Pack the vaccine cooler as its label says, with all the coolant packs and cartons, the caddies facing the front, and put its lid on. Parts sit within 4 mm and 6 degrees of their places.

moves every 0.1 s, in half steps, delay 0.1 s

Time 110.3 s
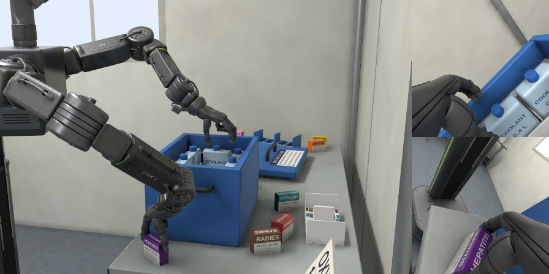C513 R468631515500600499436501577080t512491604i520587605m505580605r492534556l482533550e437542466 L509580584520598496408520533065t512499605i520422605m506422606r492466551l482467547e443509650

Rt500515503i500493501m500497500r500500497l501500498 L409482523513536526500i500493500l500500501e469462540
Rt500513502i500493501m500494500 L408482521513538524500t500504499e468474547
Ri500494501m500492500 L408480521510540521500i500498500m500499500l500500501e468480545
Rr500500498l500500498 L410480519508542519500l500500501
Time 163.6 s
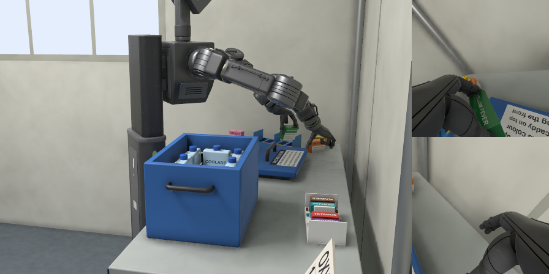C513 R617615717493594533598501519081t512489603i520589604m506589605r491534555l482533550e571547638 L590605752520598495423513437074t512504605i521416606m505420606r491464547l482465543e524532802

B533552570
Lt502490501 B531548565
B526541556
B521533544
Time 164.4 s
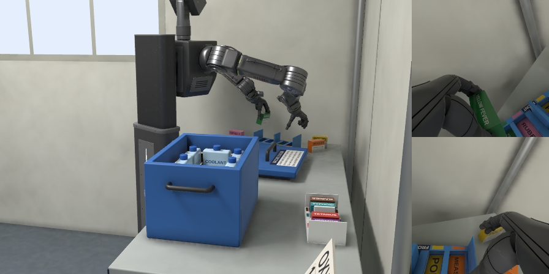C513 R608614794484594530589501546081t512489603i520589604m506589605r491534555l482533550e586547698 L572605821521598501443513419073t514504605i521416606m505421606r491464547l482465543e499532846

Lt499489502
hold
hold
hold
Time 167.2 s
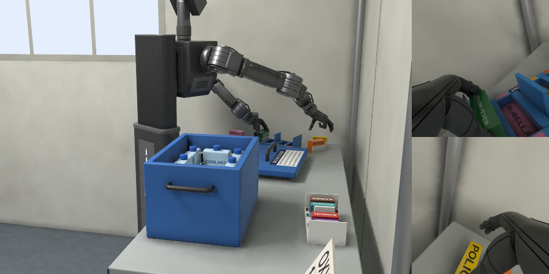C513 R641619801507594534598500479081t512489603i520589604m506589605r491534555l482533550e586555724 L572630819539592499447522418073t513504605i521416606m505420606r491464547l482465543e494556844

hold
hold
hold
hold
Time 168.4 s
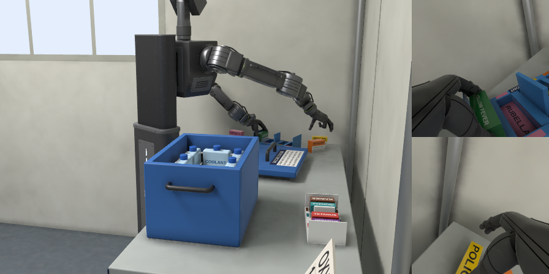C513 R641618801507594534598500479081t512489603i520589604m506589605r491534555l482533550e586555724 L571630819544590498448524418073t513504605i521416606m505420606r491464547l482465543e491559844

R496530499 L498496500t501500500i500501500m500501500e492510501
R496546499 Lt500501500i500499500m500499500e488516502
R496552499t500503501i500497501m500497500 L498492500t499501500i500498500m500498500
R496548501t500504501i500495501m500498500 L498474498t499501500i500498500m500497500
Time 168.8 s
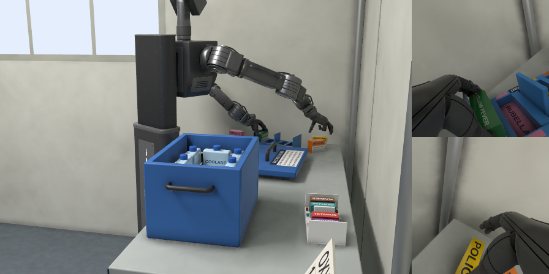C513 R641624801507594534598500479081t512489603i520589604m506589605r491534555l482533550e585558726 L571630819544590498448524418077t513506604i521415606m505419606r491464547l482465543e490561845

R498540498t500508502i499493502m500496501r500500498l500500498 L498450498t500499500i500501500m500501500
R498524500t500503500i500494500m500496500r500500501l500500501 L496416501498506500500t500502499i500499499m500497500
Rt500505500i500495500m500495500l500500501 L496390503498512500500t500503499m500495500r500500501l500500501e488434543
Rt500499500i500502500l500500501 L497372505496524503500i500495498m500493499r500501504l500501503e481414552
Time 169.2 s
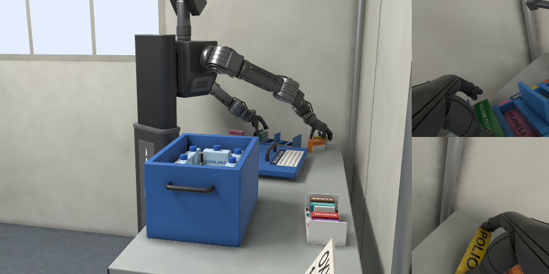C513 R641630801507594534598500479077t513495605i520583606m506586606r491534554l482533549e583560728 L571623819544590498447524418076t513506604i520417606m505418606r491464547l482465543e489557847

Rt500499500m500495500 L497366505496532503500i500494498r500501503l501502505e474398556
Rm500495500 L495362505497538505500t500501500r500502505l500501503e467392553
Rm500495500 L493360505497542505500m500499500r500500503l501502503e458390549
Rt500506501i500498500m500499500r500500499 L491360506497542505500m500499500r500499503l501501503e455392541
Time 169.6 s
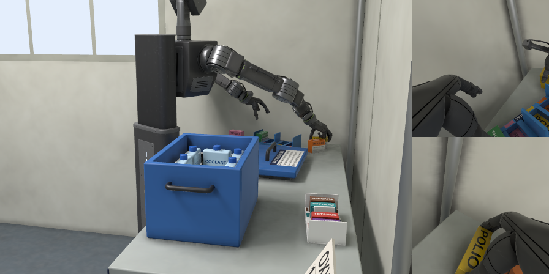C513 R641631801507594534598500479077t513493604i520586605m505581605r491534556l482533550e583561728 L570597819540591488432521430081t512510603i520414605m505411605r491466552l482466547e483536859

Rt499511502i500496501m500498500r500500498l500500498 L487360508495542505500i500497499r500500502e449388532
Rt499515502i500494501m500496500l501500498e501494508 L484360511497542507500
R498498498t499512502m500494500r500500497 L480362514497542507500l500500501
Rt500511501i499493501m500492500l501501498 L473364517497542507500r500500501
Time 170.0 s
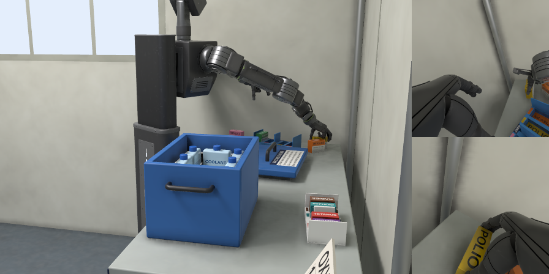C513 R641631801507594534598500479073t513497605i520584606m506581605r491534554l482533549e583561728 L568577820534592478418518446081t512510603i520413605m506410605r492466554l482467549e476522863

Rr500500498l501500498 L461370521497542507500r500500501
Ri500495501r500500498 L441386533497542507500
Rt500511501r500500498l500500498 L423412543497542505500
L412468549497542505500
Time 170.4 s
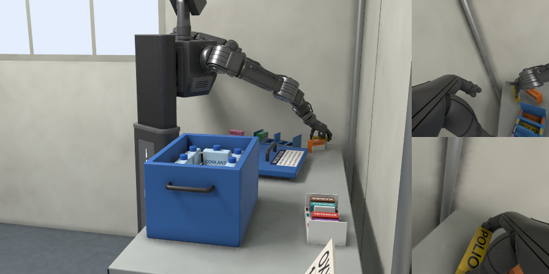C513 R641631801507594534598500479071t513498605i520582606m506580605r492534552l483533547e583560729 L560553825522593470405513471081t512510603i520412605m506410605r492466555l482467550e458503865

Rr500500498l500500498 L412524549499542504500
L427578542499542506500
Rr500501498l500501498 L443608533499542506500
L460626524500540508500e490582514
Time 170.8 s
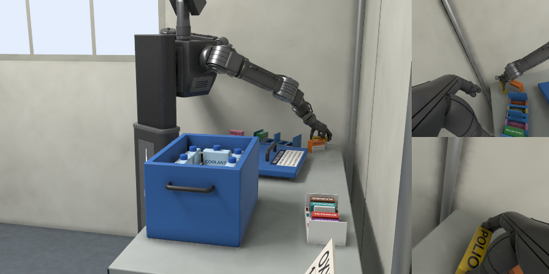C513 R641631801508594533598500479070t513498605i520582606m506580605r492534550l482533545e583560729 L546557832511593465401510496081t512510603i520412605m506410605r492466555l482467550e446514870

L470632516501540508500e508578509
L479634510503540506500
Rr500501499l500501499 L485636507503542506500
L489636504503542506500
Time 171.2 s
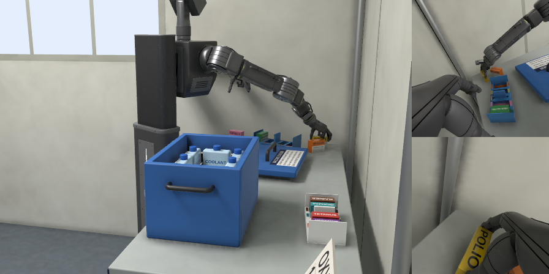C513 R641631801508594533598500479070t513498605i520582606m506580605r492535548l482534543e583560728 L541578835500593464402506517081t512510603i520412605m506410605r492466555l482467550e447524871

L490636502503542506500e544586488
L494634501505540505500e552578482
L498628498505538503500e557572477
L498608498505532503500
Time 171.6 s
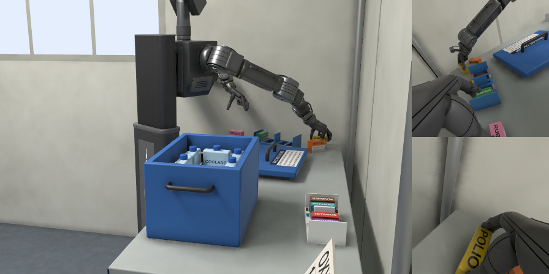C513 R641631801508594533598500479070t513498605i520582606m506580605r492536548l482535543e583560728 L539604836486593467410502543081t512510603i520412605m506410605r492466555l482467550e456542868

L498584498504526501500
L498550498
hold
L498504498502502500500
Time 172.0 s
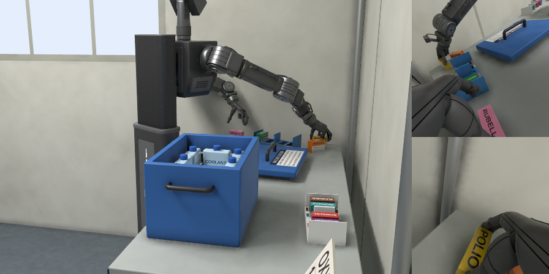C513 R641631801508594533598500479071t513498605i520582606m506580605r492536548l482535543e583560728 L539618836481594471417500555081t512510603i520412605m506410605r492466555l482467550e461549866

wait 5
R500500498
hold
hold
hold
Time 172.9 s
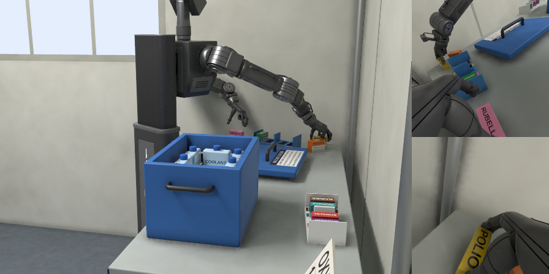C513 R641631801508594534598500479071t513498605i520582606m506580605r492536548l482535543e583560729 L539619836481594472417500556081t512510603i520412605m506410605r492466555l482467550e461549866

R498478498498496500500 L500514500
R496454499498492502500 L502530500
R494432499496480503500 L502546500
R486422501494468503500 L500552498t500498501i500502501m500503500
R478420500493458503500 L498550498t500497501m500502500
